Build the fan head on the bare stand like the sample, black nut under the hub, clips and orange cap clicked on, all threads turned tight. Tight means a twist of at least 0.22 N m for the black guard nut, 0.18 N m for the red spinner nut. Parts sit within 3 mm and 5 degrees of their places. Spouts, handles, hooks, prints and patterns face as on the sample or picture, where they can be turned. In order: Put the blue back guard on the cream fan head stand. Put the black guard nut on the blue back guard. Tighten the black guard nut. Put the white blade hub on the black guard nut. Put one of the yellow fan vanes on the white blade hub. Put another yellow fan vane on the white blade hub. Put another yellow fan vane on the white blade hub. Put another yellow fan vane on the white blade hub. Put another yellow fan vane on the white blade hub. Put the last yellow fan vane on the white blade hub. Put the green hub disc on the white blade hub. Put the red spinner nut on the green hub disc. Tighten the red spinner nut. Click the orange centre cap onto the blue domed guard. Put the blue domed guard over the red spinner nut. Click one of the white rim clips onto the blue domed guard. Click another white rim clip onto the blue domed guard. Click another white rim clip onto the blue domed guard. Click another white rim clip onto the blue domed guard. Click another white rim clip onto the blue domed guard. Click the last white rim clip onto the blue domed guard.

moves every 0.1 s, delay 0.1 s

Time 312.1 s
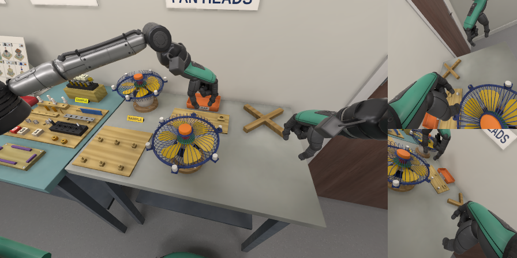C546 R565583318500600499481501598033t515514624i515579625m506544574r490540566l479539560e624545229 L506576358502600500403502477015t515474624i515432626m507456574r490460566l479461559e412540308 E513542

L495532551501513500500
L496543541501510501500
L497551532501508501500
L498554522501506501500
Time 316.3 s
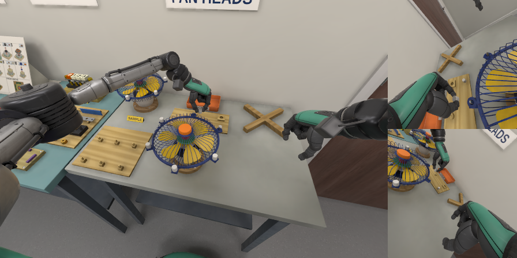C546 R565584318500600499481501598033t515514624i515579625m506544574r490540566l479539560e624545229 L506595376500600502404501472003t515467624i516443625m507455563r490458557l478459551e421545311 E513542

L513475471499464500500
L514482471499462500500
L514488471499461499500
L515493470499459499500
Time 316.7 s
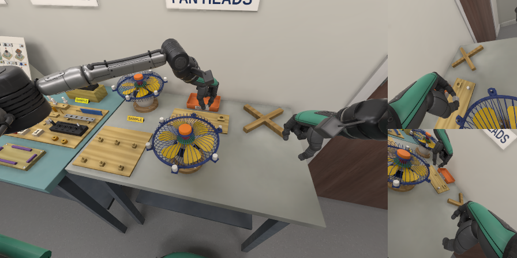C546 R565584318500600499481501598033t515514624i515579625m506544574r490540566l479539560e624545229 L511585363500600501433501426003t515467624i516443625m507455563r490457556l478458551e417539311 E513542

L515497469500457500500
L515502471500459500500
L514507474500463500500
L510510479499472501500
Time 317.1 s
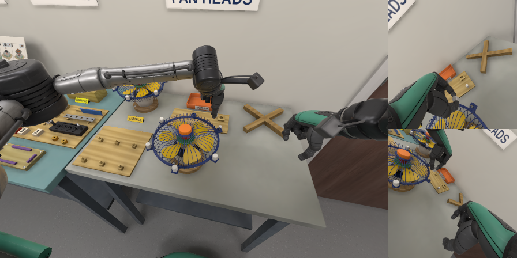C546 R565584318500600499481501598033t515514624i515579625m506544574r490540566l479539560e624545229 L517585351502600501487501401003t515467624i516443625m507455563r490457556l478458551e430540315 E513542

L506511486499481501500
L503507493499490501500
hold
hold
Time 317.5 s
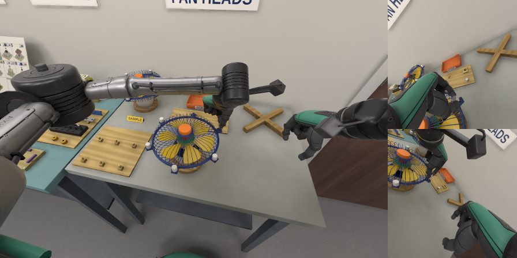C546 R565584318500600499481501598033t515514624i515579625m506544574r490540566l479539560e624545229 L520588345500600501511501401003t516467624i516443625m507455563r490457556l478458551e436542315 E513542

L500501500
L500502501
L499504501499500502500
L499505501
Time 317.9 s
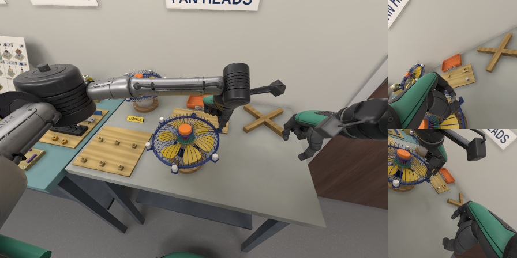C546 R565584318500600499481501598033t515514624i515579625m506544574r490540566l479539560e624545229 L520588346500600500511500401003t516467624i516443625m507455563r490457556l478458551e437542315 E513542

L500506500
L500505500
L500505500
L500505500
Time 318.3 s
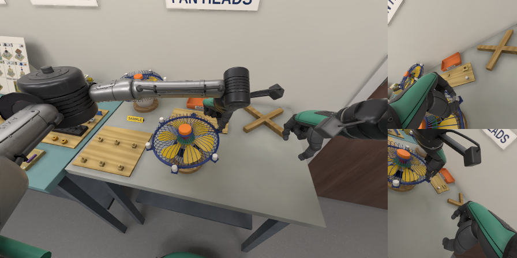C546 R565584318500600499481501598033t515514624i515579625m506544574r490540566l479539560e624545229 L519591346499600500511500401003t516467624i516443625m507455563r490457556l478458551e437543315 E513542

L500504500
hold
hold
hold
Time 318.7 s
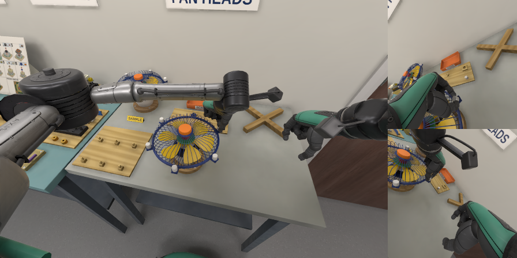C546 R565584318500600499481501598033t515514624i515579625m506544574r490540566l479539560e624545229 L519593346499600500511500401003t515467624i516443625m507455563r490457556l478458551e437543315 E513542

Lt502491497i501508497
Lt500499500i500501500
Lt500501500i500499500
Lt500502500i500499500
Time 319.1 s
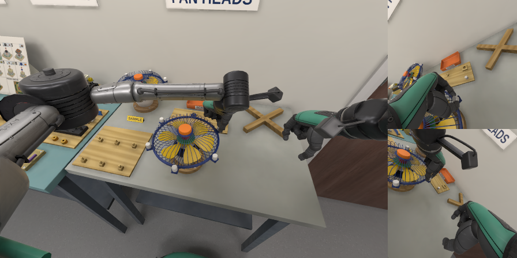C546 R565584318500600499481501598033t515514624i515579625m506544574r490540566l479539560e624545229 L519593346499600500511500401006t515469624i516441625m507455563r490457556l478458551e437543315 E513542

Lt500502500i500498500
Lt500502500i500498500
Lt500505500i499494500m500500502r500502502l500501501
Lt500504500i499494500m500501507r500502506l501502505
Li499495500m500501505r500500505l500502504
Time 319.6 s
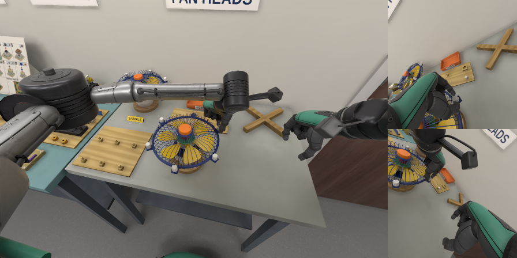C546 R565584318500600499481501598033t515514624i515579625m506544574r490540566l479539560e624545229 L519593346499600500511500401011t515472624i516437625m507455564r490459557l478459551e437544315 E513542

Lm500501507r500500503l500500504
L500495500m499500505r500500502l500501504
L500488500m499500505r500500502l501501504
L500486494500500499500r500500502
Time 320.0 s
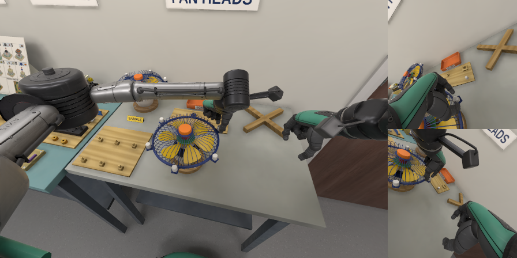C546 R565584318500600499481501598033t515514624i515579625m506544574r490540566l479539560e624545229 L519590346499600500511500401014t515474624i515433625m506456573r490459563l478461558e437543315 E513542

L500492482500500498500r500500502
L499499480m500500501r500500502l500500501e496499500
L499503490r500500502
L500506498500500500500
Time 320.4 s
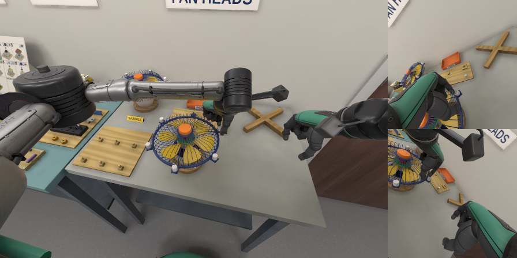C546 R565583318500600499481501598033t515514624i515579625m506544574r490540566l479539560e624545229 L519589340500600500511500401014t515474624i515433625m506457574r490459565l479461559e436542315 E513542

L501509499r500501501
L501512497
L500516497
L500517497i500499501
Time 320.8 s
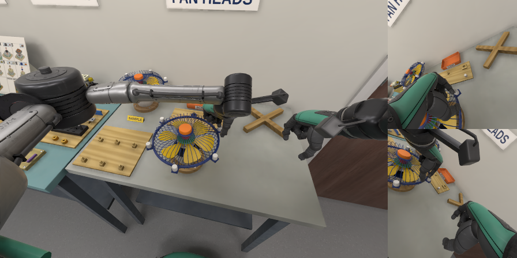C546 R565583318500600499481500598033t515514624i515579625m506544574r490540566l479539560e625545229 L520590340501600502512502401014t515474624i515433625m506457574r490460566l478461560e436543316 E513542

hold
L500517498
hold
hold
L500500499498500500500
